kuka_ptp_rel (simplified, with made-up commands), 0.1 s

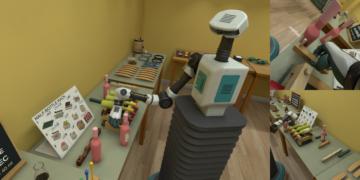R joints 23 5 84 40 -93 -66, 495 -165 91, 0 0 -100, 31 95 0, 18, tips 16 31 124, 21 65 125, 4 63 125, -13 60 122, -28 60 109. Torso joints 441. Base. Camera 570 783 902, -16 -86 -48, -99 14 7

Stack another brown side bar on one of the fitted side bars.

GRIP(3.7)
SET_thumb({thumb_x -2.2, thumb_y 0.2, thumb_z 0.3})
